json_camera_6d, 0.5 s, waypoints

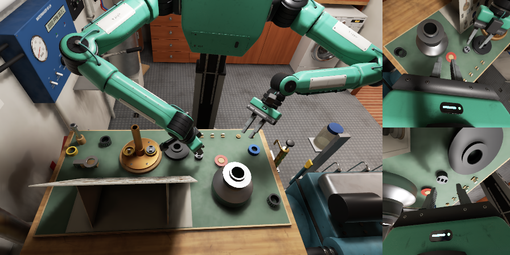R 20 81 853, 27 42 87, -59 -64 49, 51. L 211 19 776, -51 81 28, -68 -58 44, 22. Base. Camera 1685, 6 -65 -76
{"right": {"position": [0.020, 0.081, 0.853], "rotation": [-0.762, 0.644, -0.070, -0.587, -0.641, 0.494], "gripper": 0.051}, "left": {"position": [0.211, 0.019, 0.776], "rotation": [-0.518, -0.036, -0.855, -0.683, -0.584, 0.438], "gripper": 0.022}, "base": [0.000, 0.000, 0.000]}

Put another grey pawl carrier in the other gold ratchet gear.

{"right": {"position": [0.027, 0.091, 0.857], "rotation": [-0.763, 0.643, -0.073, -0.585, -0.638, 0.501], "gripper": 0.051}, "left": {"position": [0.211, 0.019, 0.776], "rotation": [-0.518, -0.036, -0.855, -0.683, -0.584, 0.438], "gripper": 0.022}, "base": [0.000, 0.000, 0.000]}
